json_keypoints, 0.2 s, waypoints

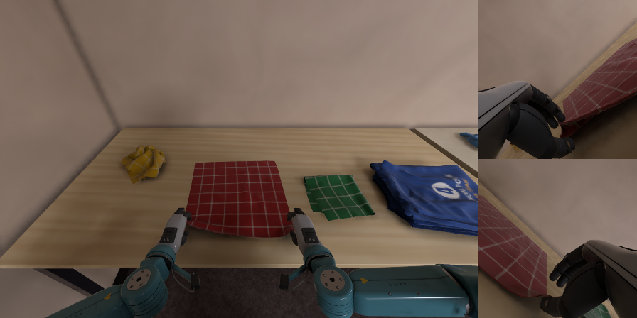R 463 -168 816, 56 0 -83, 83 0 56, 27, tips 15 26 124, 21 68 125, 4 68 126. L 464 163 818, 56 0 -83, -83 0 -56, 27, tips 15 -26 125, 21 -68 126, 4 -68 125. Base. Head 0 40. Camera 165 0 1341, 77 0 -64, 0 -100 0
{"right": {"points": [396.5, -167.8, 915.7, 444.0, -167.5, 803.1, 482.8, -167.5, 829.1], "thumb": [14.8, 26.1, 124.2], "index": [21.3, 67.7, 125.5], "middle": [4.3, 68.0, 125.7]}, "left": {"points": [396.8, 163.6, 917.2, 444.1, 163.1, 804.4, 483.2, 163.1, 830.7], "thumb": [15.1, -25.7, 124.5], "index": [21.1, -68.0, 125.7], "middle": [4.0, -67.7, 125.4]}, "base": [0.0, 0.0, 0.000], "head": [-0.001, 0.698]}

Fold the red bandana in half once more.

{"right": {"points": [394.8, -172.3, 936.0, 434.1, -172.0, 819.6, 479.2, -172.0, 846.7], "thumb": [14.8, 21.9, 124.2], "index": [21.3, 71.4, 125.5], "middle": [4.3, 70.3, 125.7]}, "left": {"points": [395.4, 169.1, 936.0, 434.8, 168.5, 819.7, 479.7, 168.5, 846.7], "thumb": [15.2, -23.3, 124.5], "index": [21.1, -71.6, 125.7], "middle": [4.0, -71.9, 125.4]}, "base": [0.1, 0.2, 0.000]}
